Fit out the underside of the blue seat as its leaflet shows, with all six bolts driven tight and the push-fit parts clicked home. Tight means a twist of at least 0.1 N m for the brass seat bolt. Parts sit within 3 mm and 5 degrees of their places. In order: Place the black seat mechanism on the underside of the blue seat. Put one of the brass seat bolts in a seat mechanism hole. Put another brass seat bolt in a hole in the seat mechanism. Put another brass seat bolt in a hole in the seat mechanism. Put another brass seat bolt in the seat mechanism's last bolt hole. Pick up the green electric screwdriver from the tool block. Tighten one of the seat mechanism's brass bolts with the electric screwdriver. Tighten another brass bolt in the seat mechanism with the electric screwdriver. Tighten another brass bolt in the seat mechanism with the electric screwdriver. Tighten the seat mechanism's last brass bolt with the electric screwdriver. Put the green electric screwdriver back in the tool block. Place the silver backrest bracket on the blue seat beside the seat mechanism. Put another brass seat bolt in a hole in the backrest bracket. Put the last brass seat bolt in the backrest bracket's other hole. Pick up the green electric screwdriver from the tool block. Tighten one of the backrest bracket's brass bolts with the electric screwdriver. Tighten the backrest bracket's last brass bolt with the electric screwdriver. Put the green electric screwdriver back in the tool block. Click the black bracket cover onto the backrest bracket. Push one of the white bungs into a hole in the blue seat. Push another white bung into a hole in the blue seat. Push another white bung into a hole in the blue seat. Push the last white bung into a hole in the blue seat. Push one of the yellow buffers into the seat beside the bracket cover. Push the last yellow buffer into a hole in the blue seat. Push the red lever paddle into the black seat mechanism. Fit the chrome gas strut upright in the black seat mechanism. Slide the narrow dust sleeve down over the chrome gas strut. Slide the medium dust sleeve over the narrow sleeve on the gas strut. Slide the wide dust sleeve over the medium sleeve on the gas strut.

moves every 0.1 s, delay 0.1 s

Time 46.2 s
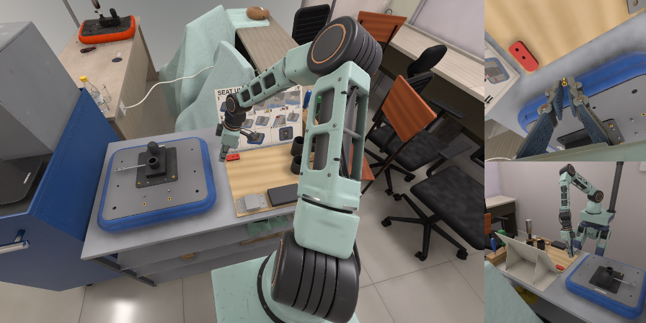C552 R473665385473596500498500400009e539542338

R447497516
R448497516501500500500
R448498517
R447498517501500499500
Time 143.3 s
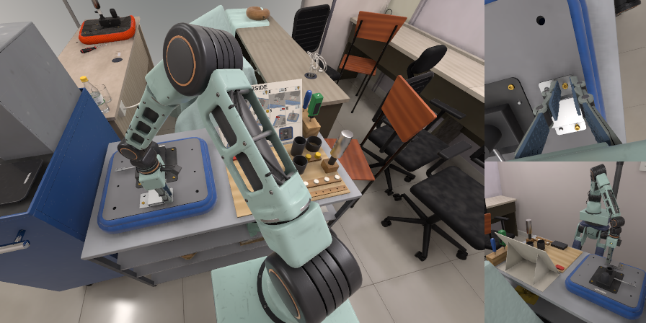C552 R430670339502600499524499403020e486536322

R507474505500502501500
R523476517499507503500
R537483526499511504506
R542487530499512505500
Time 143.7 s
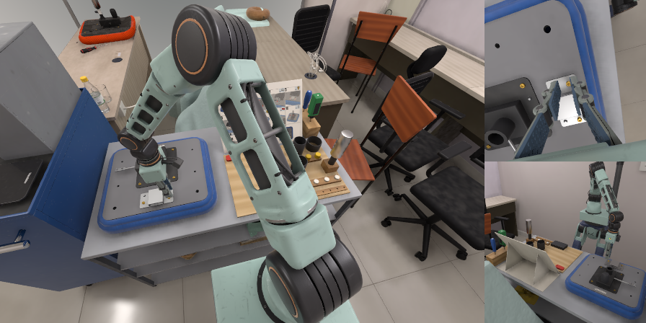C552 R436661344499600499517499402021e497528321

R543488531499512505508
R543488531499512504500
R542489530500512504503
R543489530500512505500
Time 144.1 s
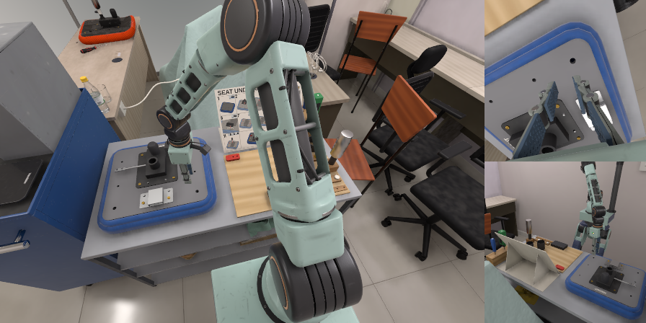C552 R454655357492600499499499400032e514523322

R542489530500512505504
R542489531501512504500
R543489532501512504504
R543490531501512504500
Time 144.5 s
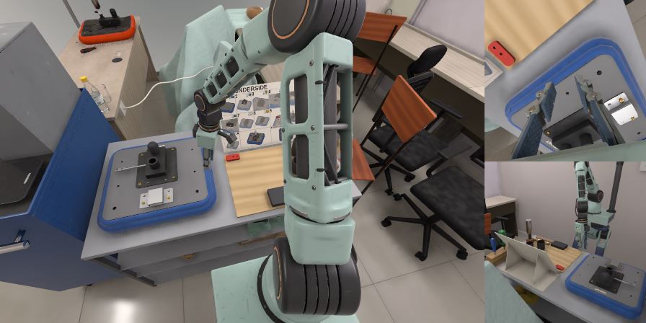C552 R472650370484599502482499402040e528521321

R543490531502512504504
R541490530502512504500
R542490530502512504504
R542490531502512504500
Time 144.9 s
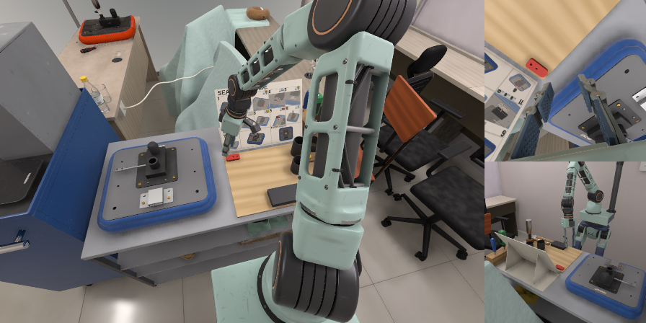C552 R491646384479597508464499407048e541521320

R542490530502512504504
R543490531502512504500
R542490531503512504500
R542490531503512504500
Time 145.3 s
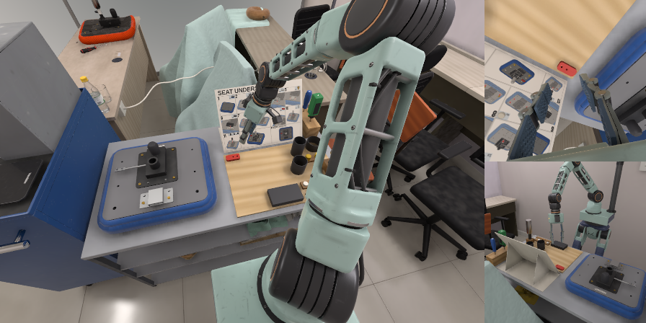C552 R509641397474596515448499415055e551523319

R543490531503512504500e523509499
R544490531504512504500e522510500
R543490531504513503500e519510501
R543490531504513503500e516510502
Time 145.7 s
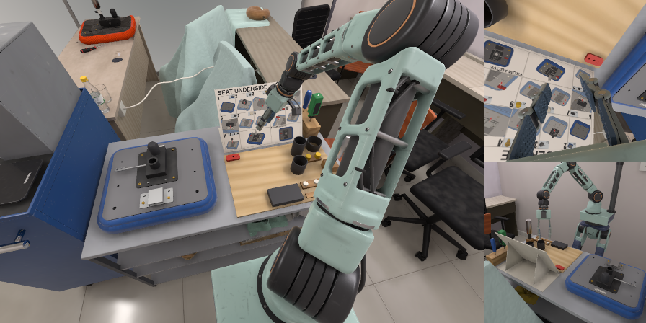C552 R528637411472593524433499426055e560528319

R542491531504512503500
R544491531504512503500
R543490531504512503500
R542491531505512502500
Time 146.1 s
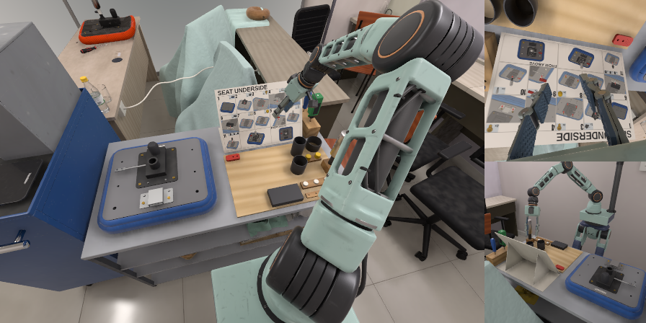C552 R546633424473590533421499439055e566534321

R543491532505513502500
R543491531505512502500
R543491530505512502500
R543491531505513502500
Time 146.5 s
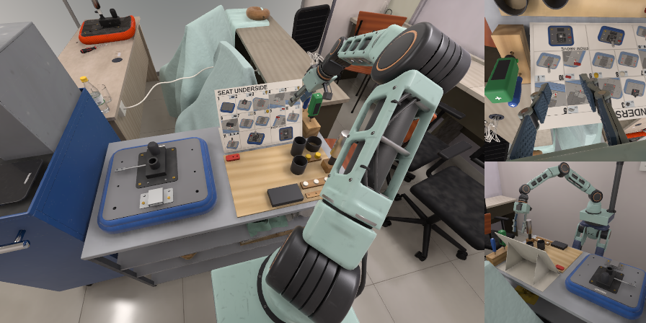C552 R565629438477587543411499454055e570542325

R542492530505512501500
R540493529505511501500
R534495525505510501500
R526498520504508500500
